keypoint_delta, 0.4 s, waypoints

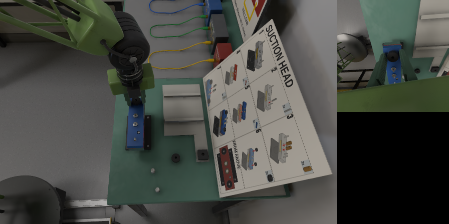R -86 581 351, 0 100 0, 97 0 23, 32. Base. Camera 674, 2 88 48, 100 -2 0

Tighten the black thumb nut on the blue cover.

R500500500518500472483500528 B500500500
